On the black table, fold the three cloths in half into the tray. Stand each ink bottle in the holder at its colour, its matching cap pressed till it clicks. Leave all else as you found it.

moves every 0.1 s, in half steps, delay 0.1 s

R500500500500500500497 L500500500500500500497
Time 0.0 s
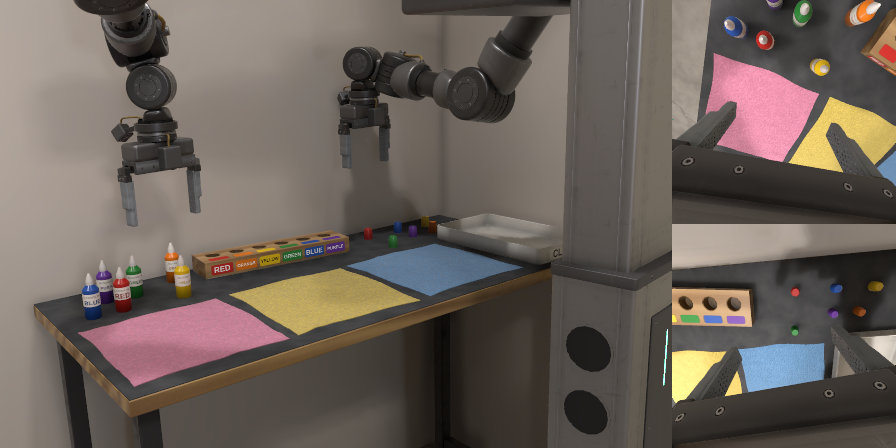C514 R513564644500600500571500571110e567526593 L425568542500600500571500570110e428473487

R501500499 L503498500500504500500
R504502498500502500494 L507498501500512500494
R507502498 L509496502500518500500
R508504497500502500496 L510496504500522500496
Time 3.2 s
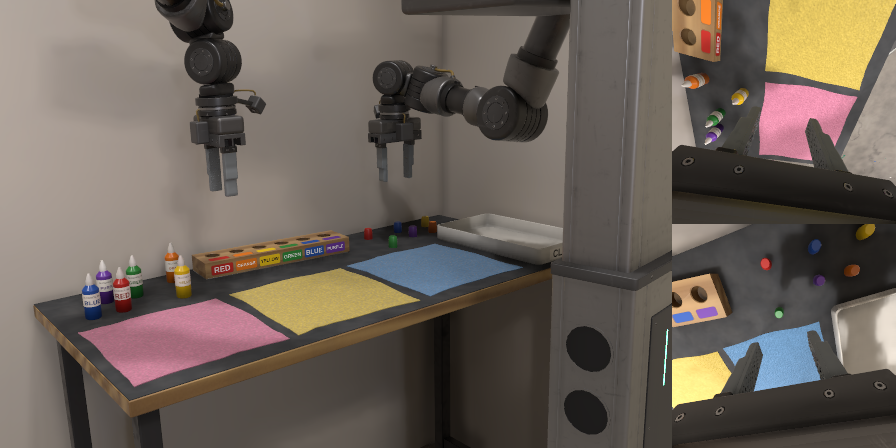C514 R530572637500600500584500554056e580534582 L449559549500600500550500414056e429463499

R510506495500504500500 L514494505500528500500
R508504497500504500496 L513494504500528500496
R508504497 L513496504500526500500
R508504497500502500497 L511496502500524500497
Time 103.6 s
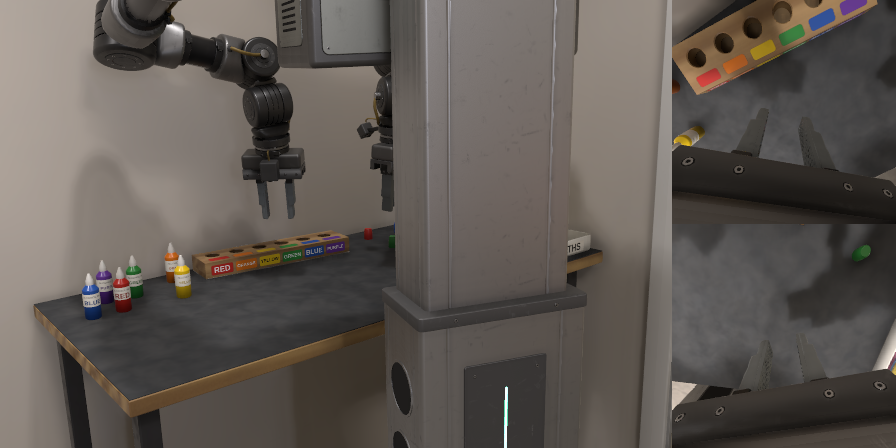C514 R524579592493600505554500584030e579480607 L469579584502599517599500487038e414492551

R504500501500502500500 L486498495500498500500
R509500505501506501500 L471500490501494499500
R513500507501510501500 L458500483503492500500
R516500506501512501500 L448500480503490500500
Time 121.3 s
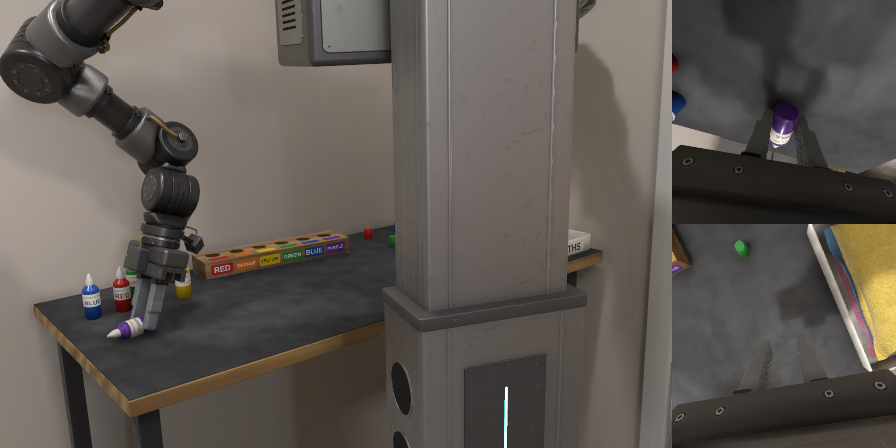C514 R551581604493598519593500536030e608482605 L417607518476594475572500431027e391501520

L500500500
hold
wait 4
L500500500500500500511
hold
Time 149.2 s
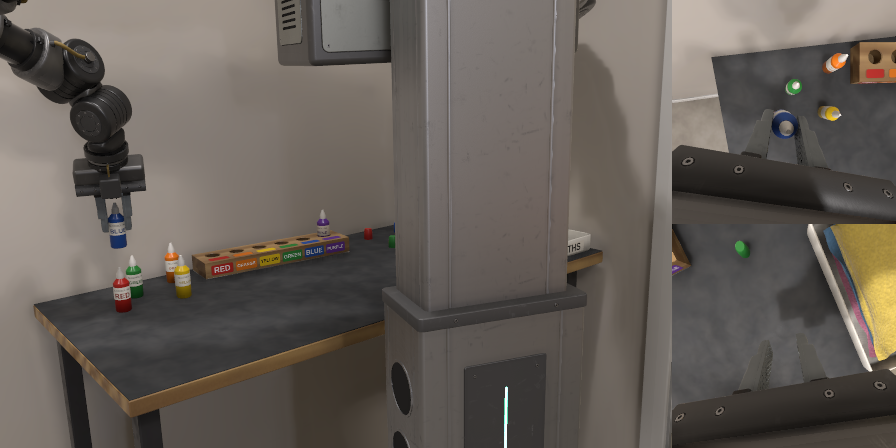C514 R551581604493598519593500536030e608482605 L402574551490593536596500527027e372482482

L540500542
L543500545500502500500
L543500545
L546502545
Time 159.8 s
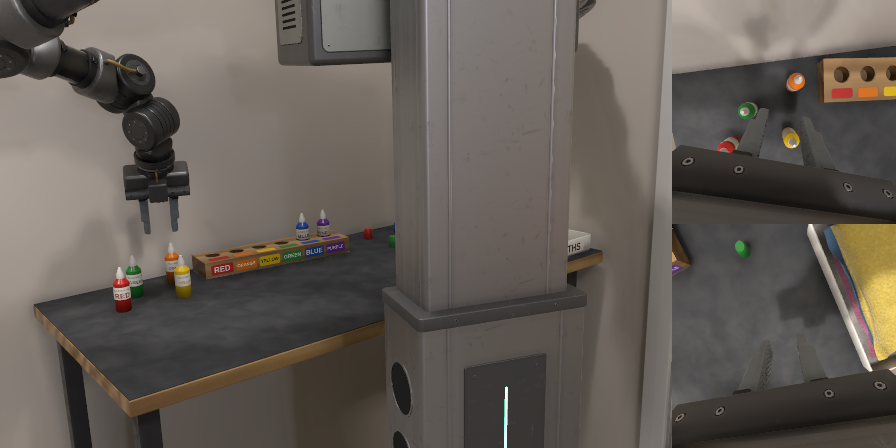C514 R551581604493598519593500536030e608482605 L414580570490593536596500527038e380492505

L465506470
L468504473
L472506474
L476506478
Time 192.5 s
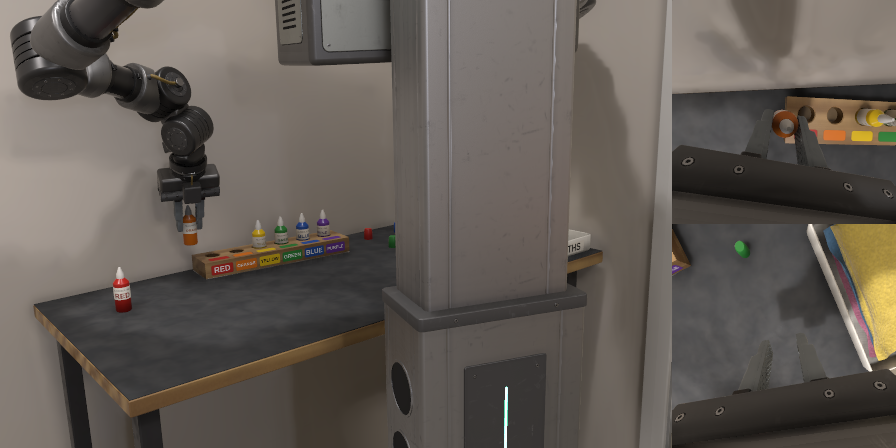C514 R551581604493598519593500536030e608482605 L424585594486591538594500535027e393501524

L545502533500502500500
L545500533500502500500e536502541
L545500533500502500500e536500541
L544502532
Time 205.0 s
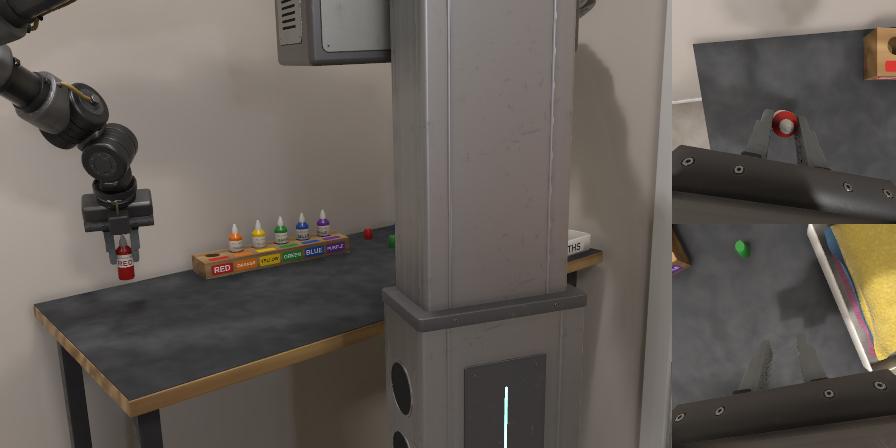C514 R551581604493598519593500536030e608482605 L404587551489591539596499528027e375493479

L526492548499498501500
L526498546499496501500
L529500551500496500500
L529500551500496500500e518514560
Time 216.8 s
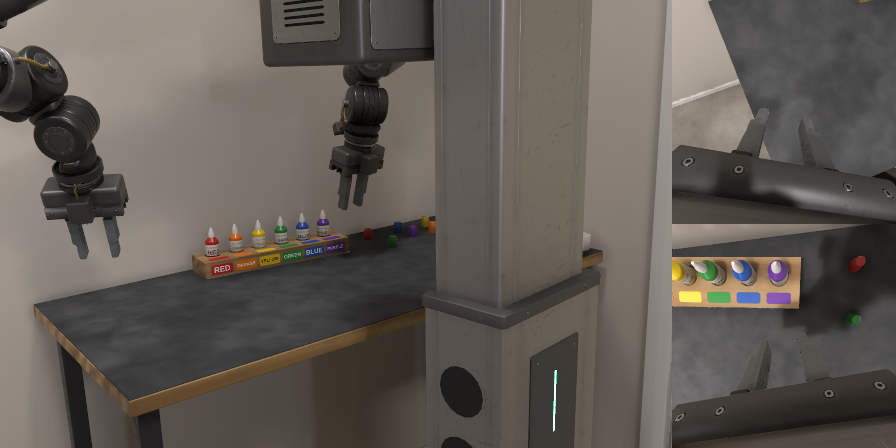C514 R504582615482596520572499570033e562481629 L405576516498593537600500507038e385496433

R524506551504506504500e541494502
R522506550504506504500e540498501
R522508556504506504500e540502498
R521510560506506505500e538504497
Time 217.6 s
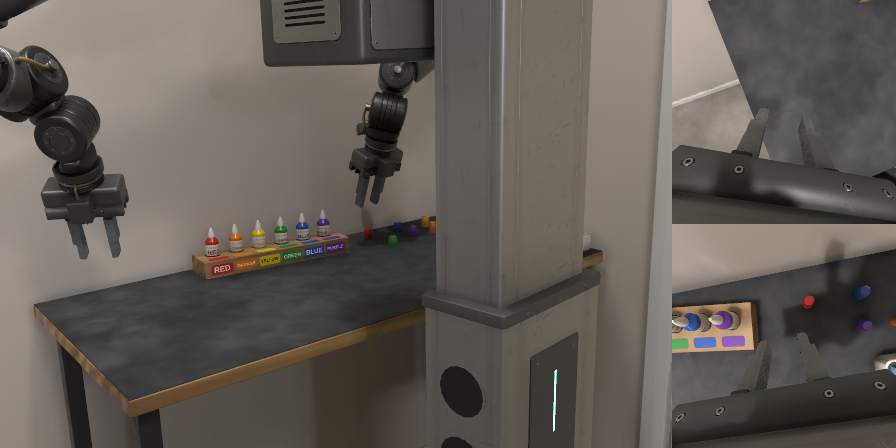C514 R513586639478593528578499563033e577481628 L405576516498593537600500507038e385496433

R508524553504504504500
R505526545503504503500
R499528534503502503500
R497532524
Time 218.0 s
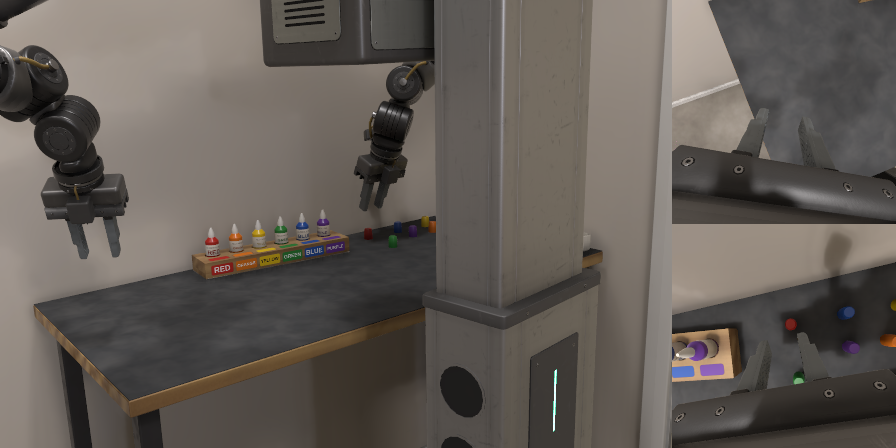C514 R515591650476592532580500560033e579484627 L405576516498593537600500507038e385496433

R495538520
R495542514
R495540512e476524494
R496538507e476522494
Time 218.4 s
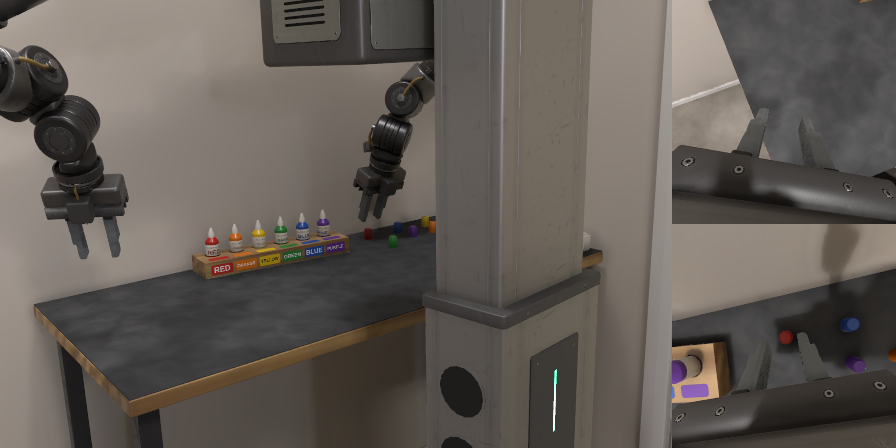C514 R514599655476591533580500560033e575489626 L405576516498593537600500507038e385496433

R495532506
R497528503
R497520503
R500518503
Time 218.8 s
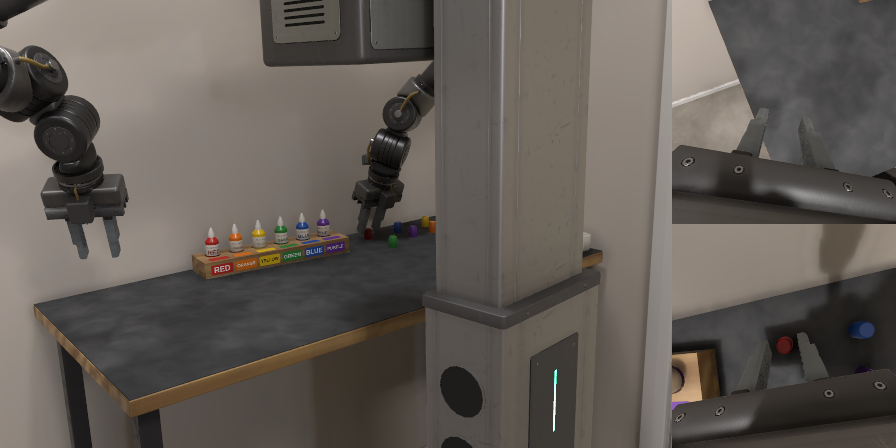C514 R513606656476591533580500560033e571494625 L405576516498593537600500507038e385496433

hold
hold
hold
hold
R500500500500502500467
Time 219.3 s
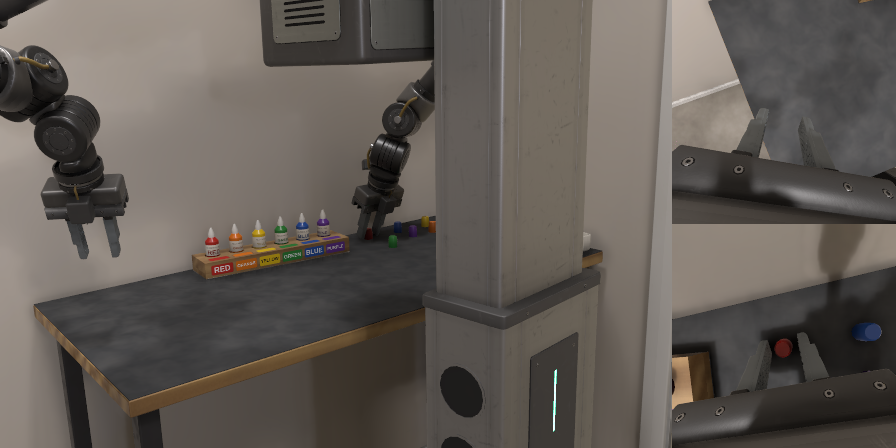C514 R513608656476591533580500560033e570496624 L405576516498593537600500507038e385496433

hold
hold
hold
hold
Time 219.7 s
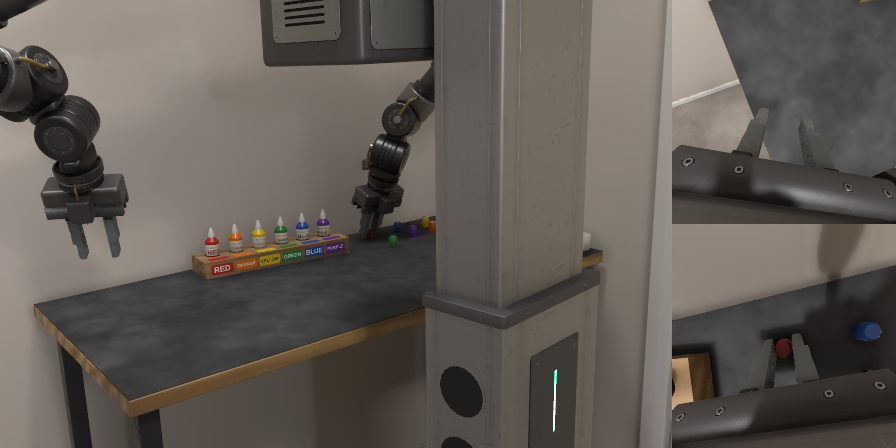C514 R513608656476591533581500559019e570496624 L405576516498593537600500507038e385496433

hold
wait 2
R500488500
R499474499
R499466499
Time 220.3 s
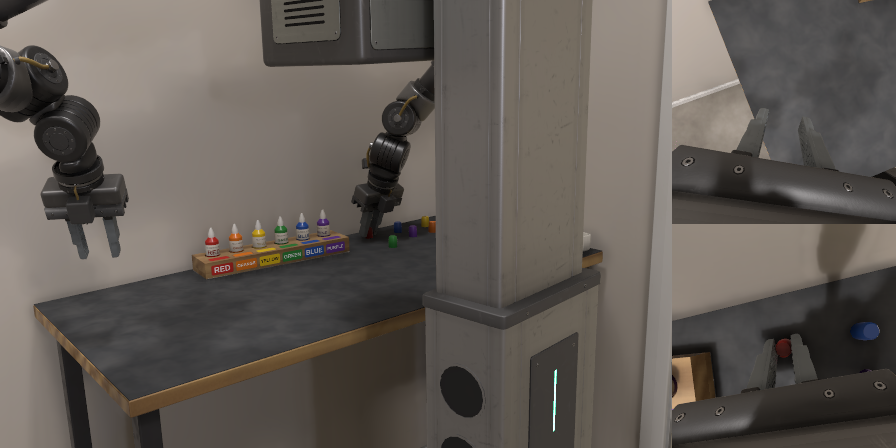C514 R513607656476591533581500559018e570495624 L405576516498593537600500507038e385496433

R500462497500498500500
R497458497e512468511
R494456495e510468509
R492454490e509470508
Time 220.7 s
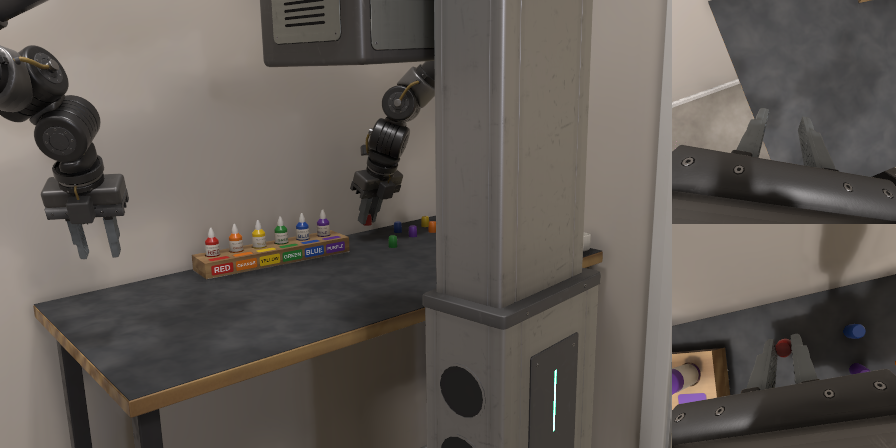C514 R513598656475591533580500560018e573490626 L405576516498593537600500507038e385496433

R488452484500498500500e509470508
R482448475e503468508
R480450471500498500500
R475450469499498499500
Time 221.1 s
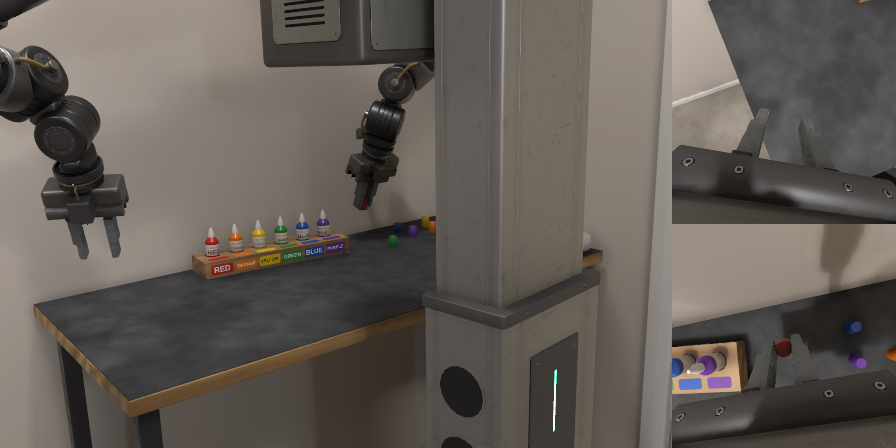C514 R510588652475591533580500561018e575484628 L405576516498593537600500507038e385497433

R470452465499496499500
R463454461500496500500
R458460457500496500500
R453474457500496500500
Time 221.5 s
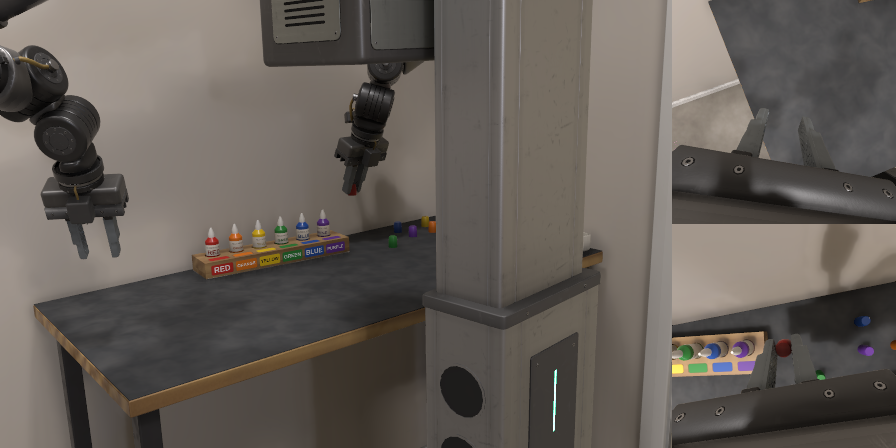C514 R503578644474591532578500562018e573479629 L405576516498593537600500507038e385496433

R449488458500496500500e448496501
R443496459500496500500
R440498459500496500500
R439500455500496500500
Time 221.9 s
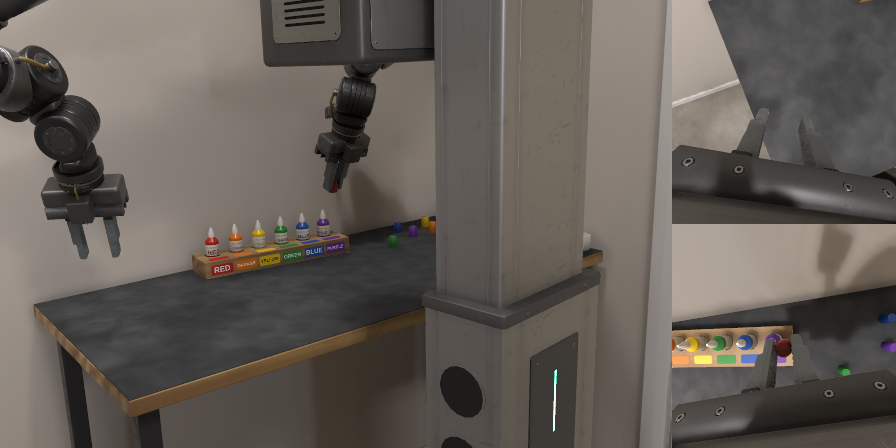C514 R492576636473591531576500565018e563478629 L405576516498593537600500507038e385496433

R439498455500496500500
R437498456500496500500e429504486
R434498456500496500500e426502483
R432498456500496500500e428506481
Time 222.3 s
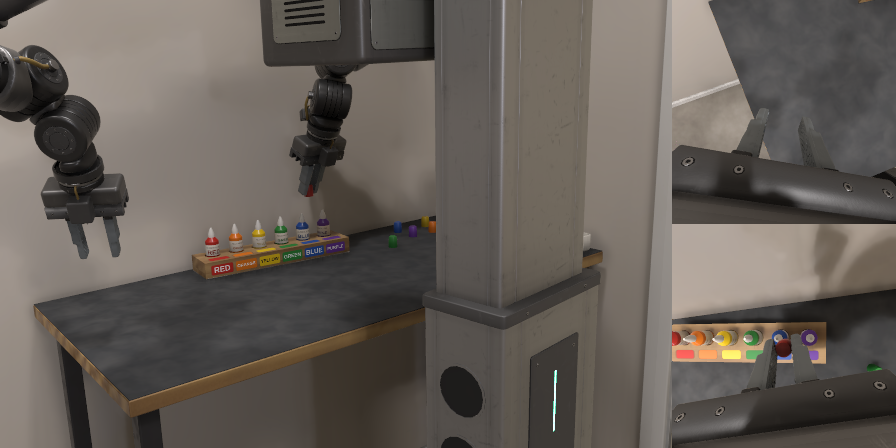C514 R479576627473591530574500567018e550480627 L405576516498593537600500507038e385496433

R434498456500496500500e431506478
R434498456500496500500e431506475
R436498458e435508473
R434498459500496500500e435506470
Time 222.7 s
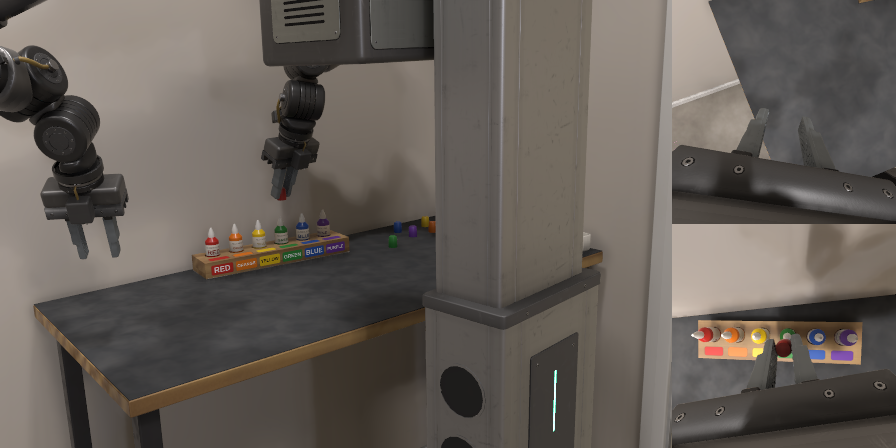C514 R465575618472591530572500569018e535481623 L405576516498593537600500507038e385496433

R436500460e436502469
R439500463500496500500
R442498466
R445498468500498500500
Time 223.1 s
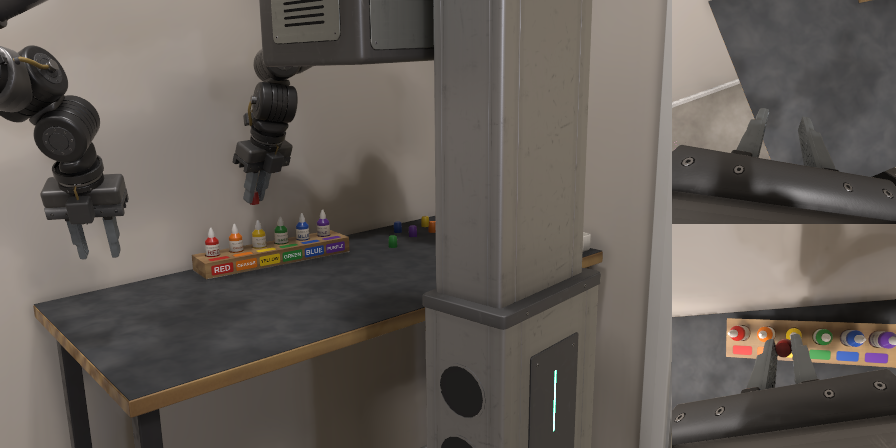C514 R452575610471591529571500571018e522482616 L405576516498593537600500507038e385496433

R449500470500498500500
R449502473
R447506478499498501500
R450510484500496500500
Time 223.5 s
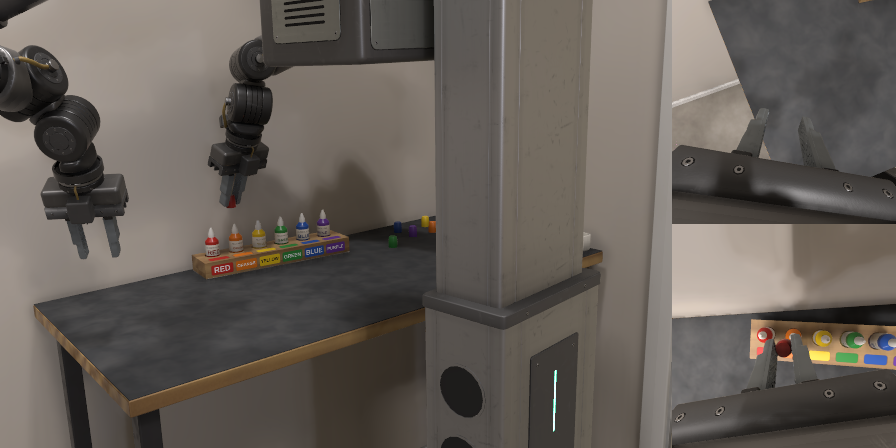C514 R441575604471592528570500571018e512484609 L405576516498593537600500507038e385496433

R457514488e463504466
R468518490
R480522492
R491528495
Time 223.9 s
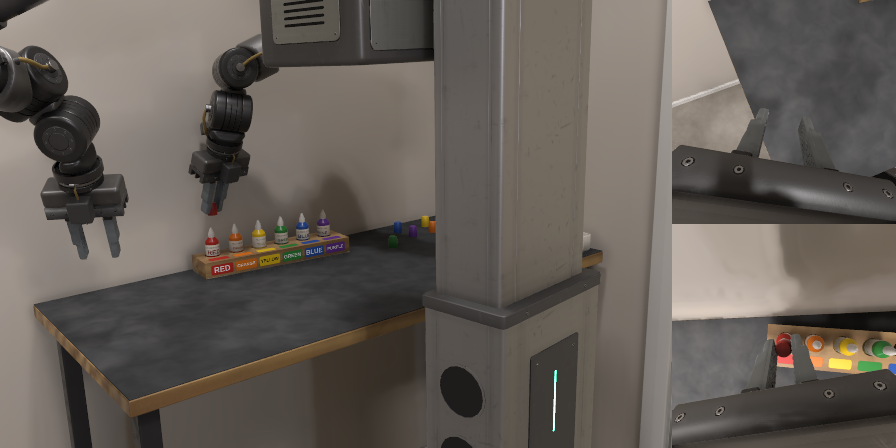C514 R432579601471592528569500572018e504485602 L405576516498593537600500507038e385497433

R497530497
R500520500
R500506500
hold
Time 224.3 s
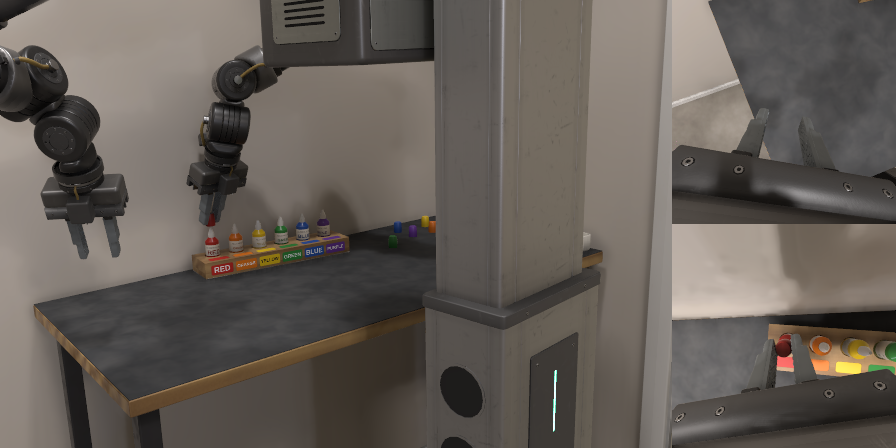C514 R432584601471591528569500573018e503489599 L405576516498593537600500507038e385496433

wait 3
R500502500
R500506503
R501508501
R500508500
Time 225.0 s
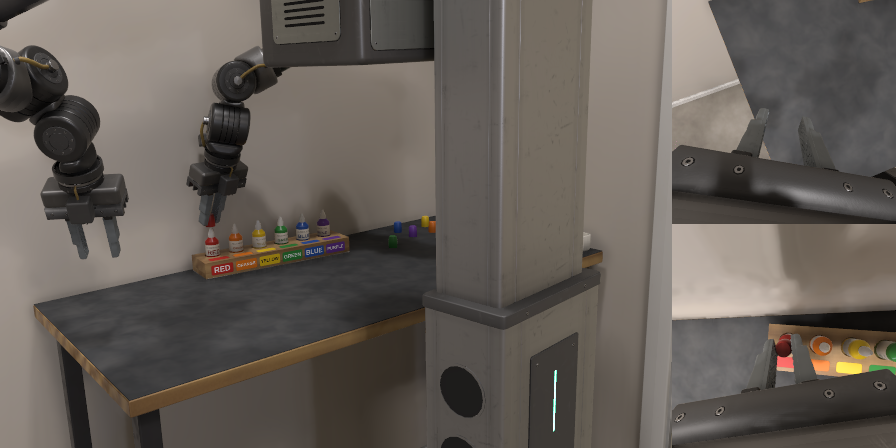C514 R432584601471592528569500573018e503490599 L405576516498593537600500507038e385496433

R500510500
R500510500
R500510500
R500508500
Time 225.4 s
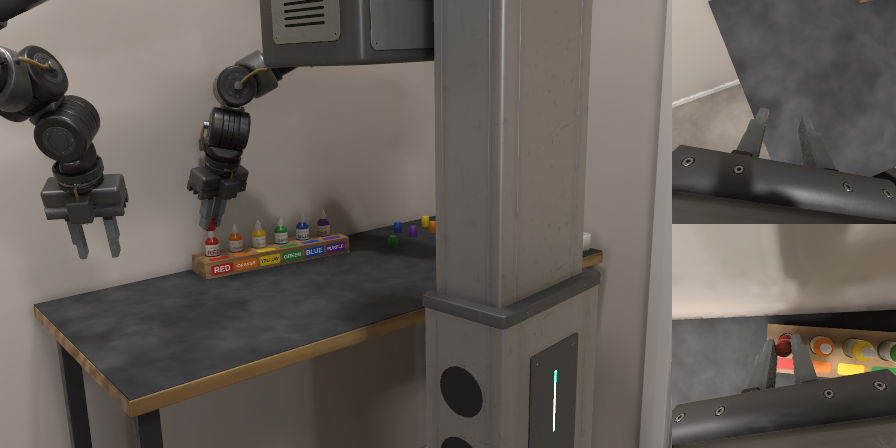C514 R431586601471592528569500572018e503491599 L405576516498593537600500507038e385496433

R501506501
R501504501
R501504501
R500506500
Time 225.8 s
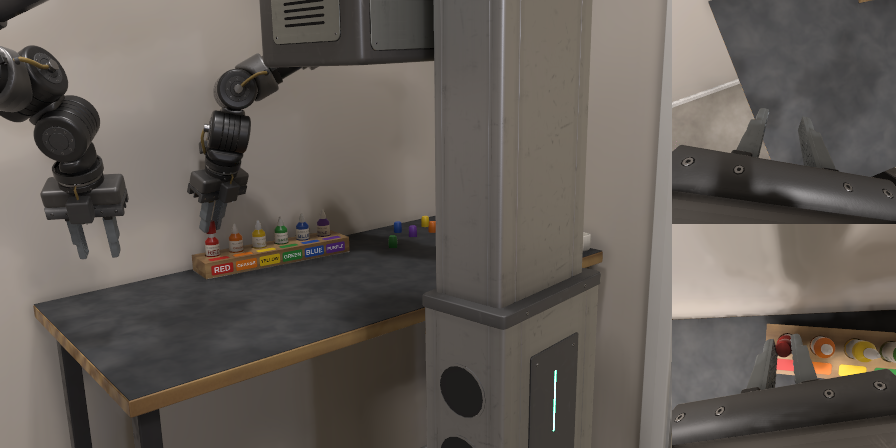C514 R432588601471591528569500573018e503492598 L405576516498593537600500507038e385496433

hold
R501504499
R501504499
R500506500
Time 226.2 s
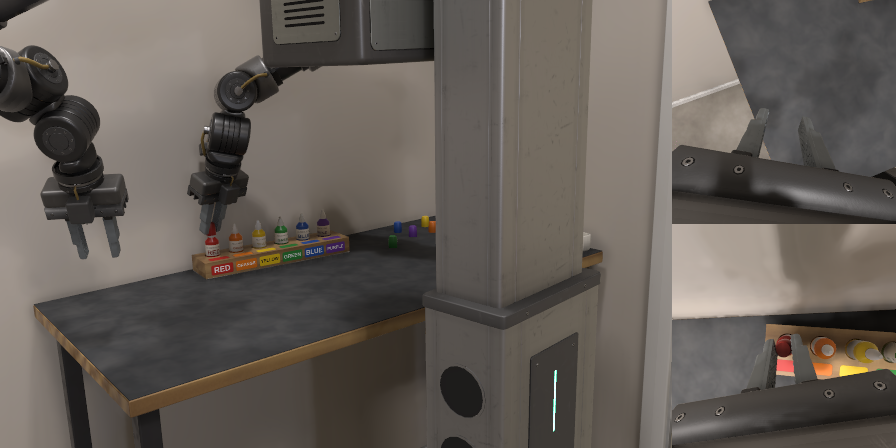C514 R431589601471591528569500573018e503493598 L405576516498593537600500507038e385496433

R500504500
R500504500
R500500500
hold
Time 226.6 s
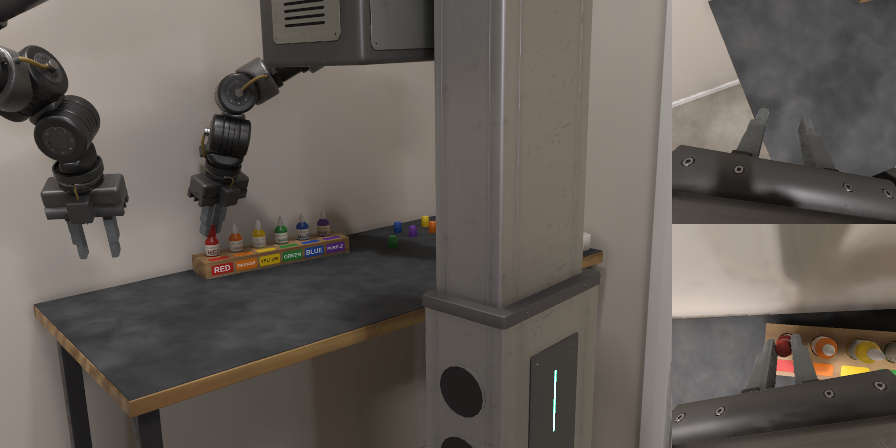C514 R431589601471591528569500573018e503493597 L405576516498593537600500507038e385496433

hold
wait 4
R501502501
R501506501
hold
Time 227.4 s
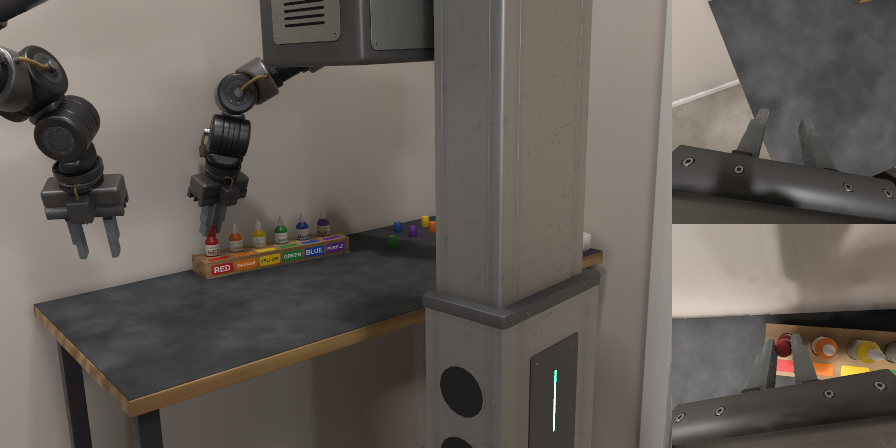C514 R431589601471591528569500573018e503493597 L405576516498593537600500507038e385496433

hold
R499506501500500500500
hold
hold
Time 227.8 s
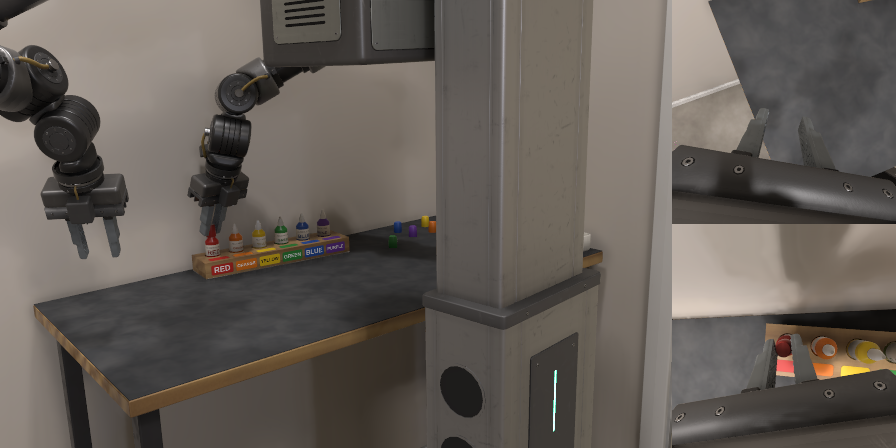C514 R431589601470591528569500573018e503494597 L405576516498593537600500507038e385496433

R501508501
R501510501
hold
hold
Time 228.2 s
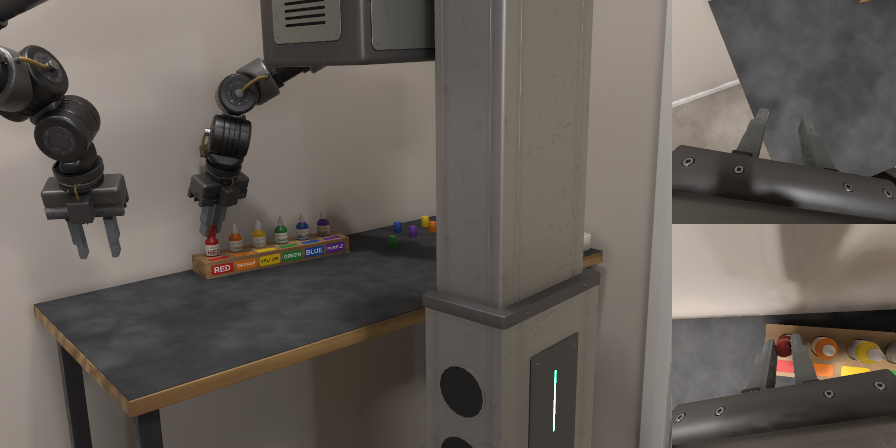C514 R431589601470591528569500572018e503494597 L405576516498593537600500507038e385496433

R500512503
hold
R499514501
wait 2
R500516503
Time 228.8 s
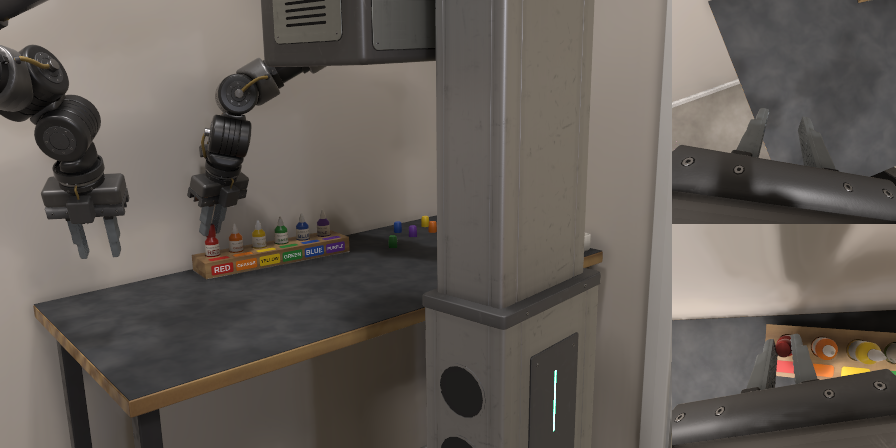C514 R431589601470591529569500572018e503494597 L405576515498593537600500507038e385496433

hold
hold
R499518501
hold
R499520504
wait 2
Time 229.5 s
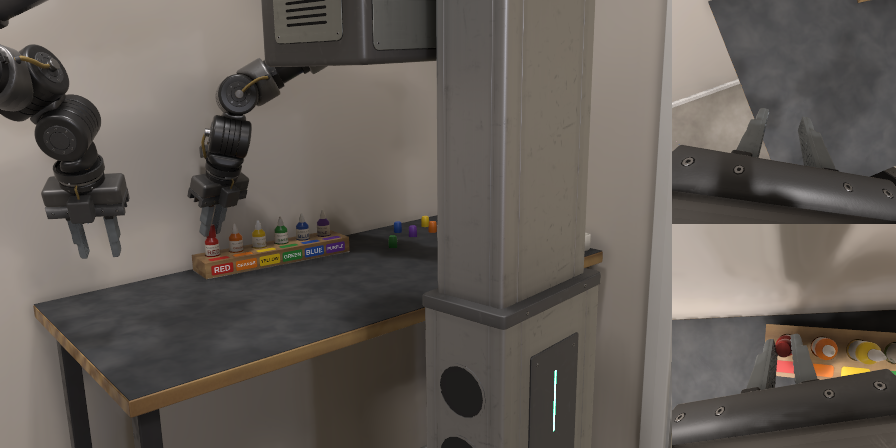C514 R431590601470591528569500573018e503494597 L405576515497593537600500507038e385496433

R497522503
hold
hold
R499526504
hold
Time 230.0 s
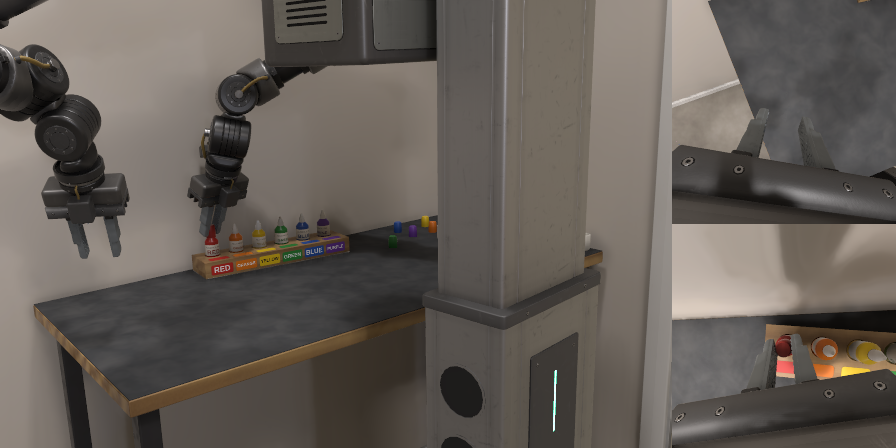C514 R431590601470591529569500572018e503494597 L405576515497593537600500507038e385497433

hold
R500522503
R501518501
R501512501
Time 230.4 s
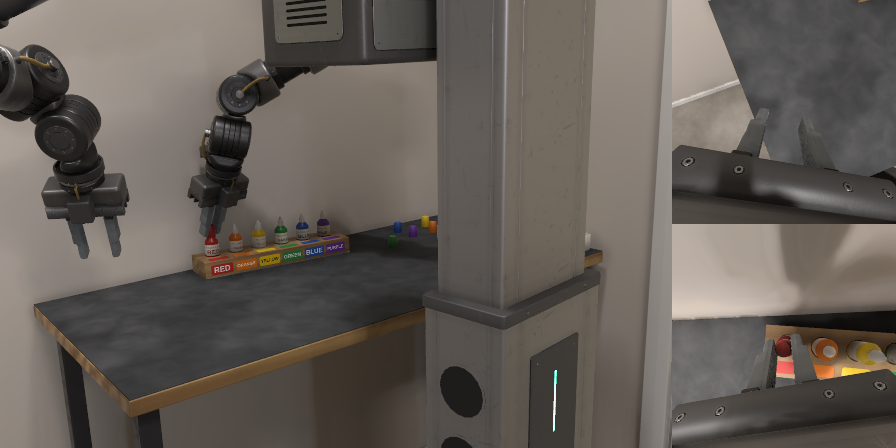C514 R431590601470591529569500572018e503494597 L405576515497593537600500507038e385497433

R500508500
R501502499
R503498497
R503494500
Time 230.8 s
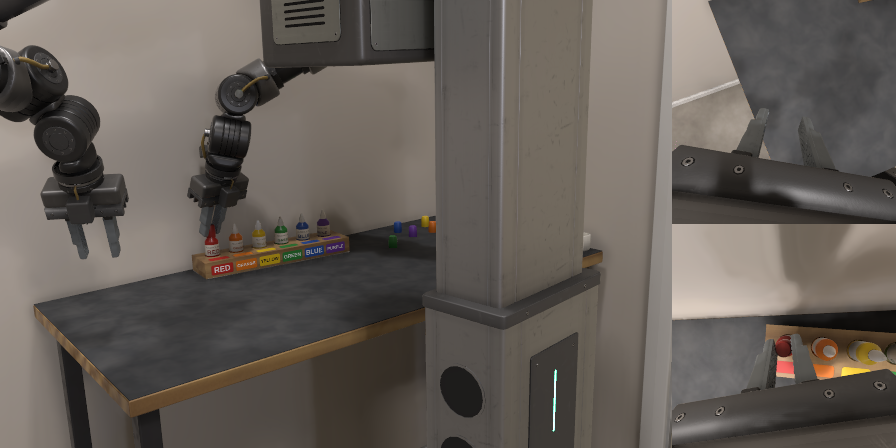C514 R431590601470591528569500573018e503494597 L405576516498593537600500507038e385497433

R503492500
R501494499
hold
hold
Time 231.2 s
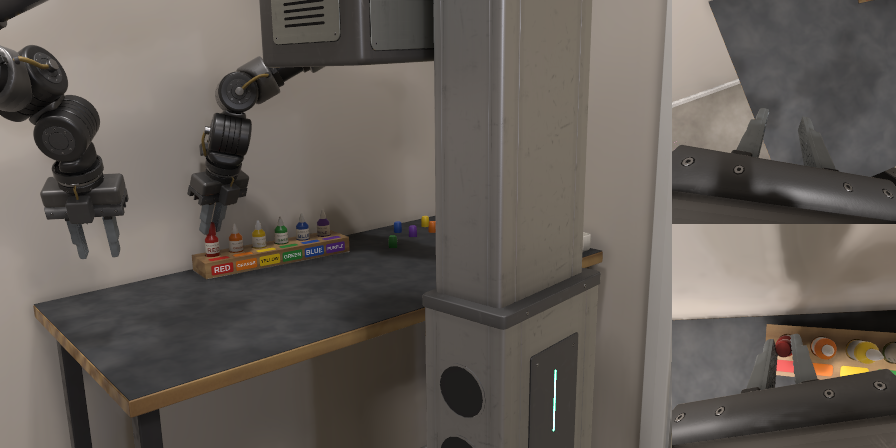C514 R431589601470591528569500572018e503493598 L405576516498593537600500507038e385496433

R501504499
R501508499499500499514
hold
hold
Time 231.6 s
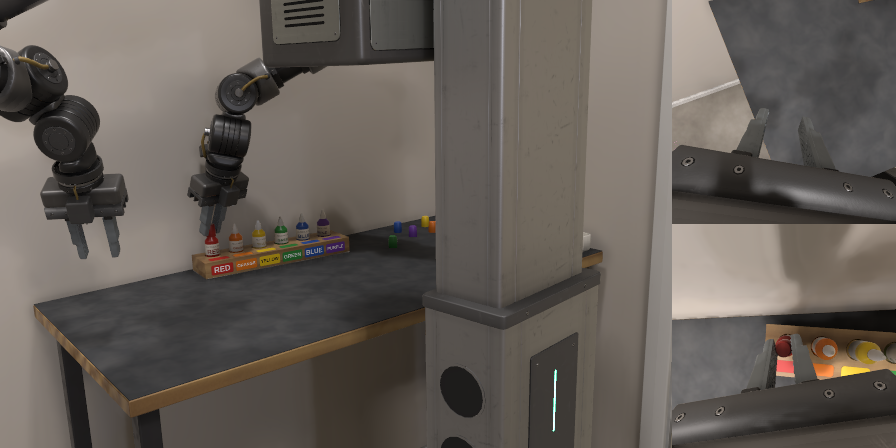C514 R431590601471591528569500573025e503494598 L405576516498593537600500507038e385496433

hold
hold
hold
R504492498
R507484495
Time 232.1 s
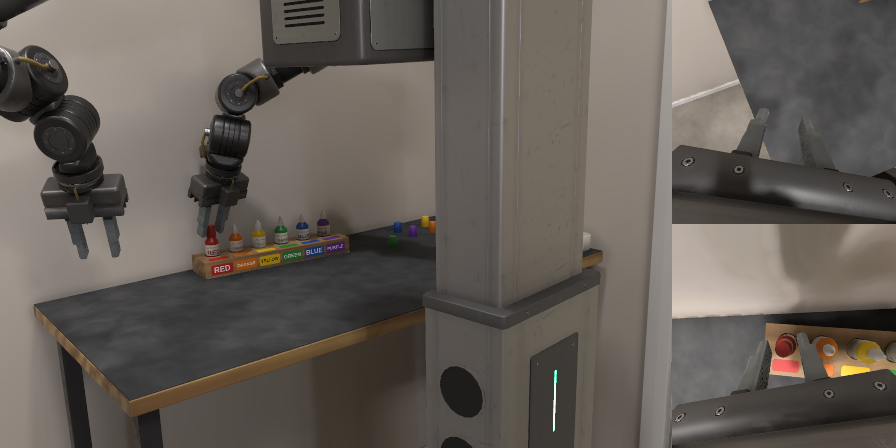C514 R432590601471592528569500573032e503494597 L405576516498593537600500507038e385496433

R508478494
R507476493
R508470491e503478514
R511468491e505474515
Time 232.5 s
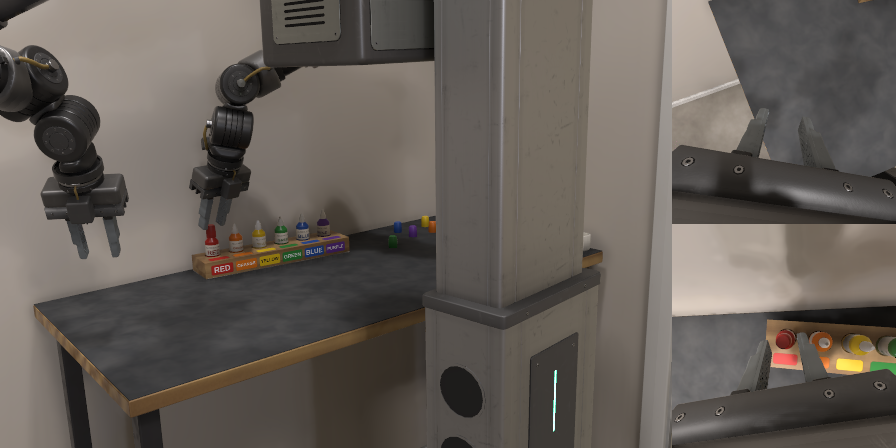C514 R433585599471591528569500573032e504492600 L405576516498593537600500507038e385496433

R515470492
R520474493500500500500
R530478503
R540480512500502500500
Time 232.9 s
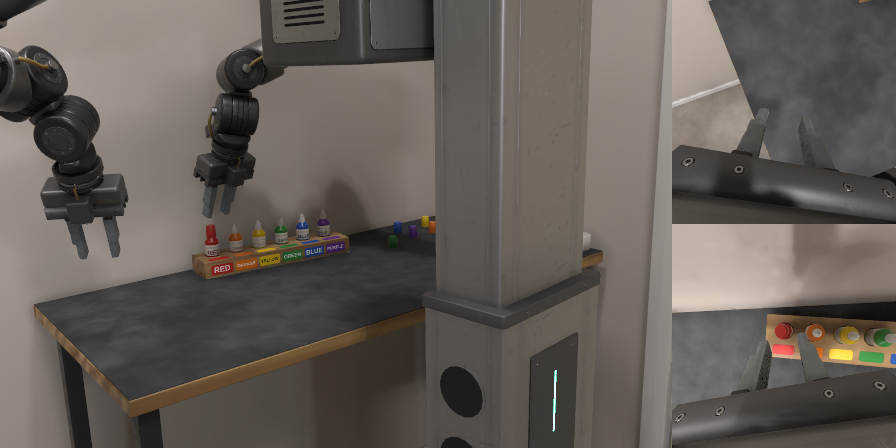C514 R436579598470591528569500573032e506487603 L405576516498593537600500507038e385496433

R550486519500504500500
R555490523500504500500
R556494524500504500500e541488535
R552498523500504500500
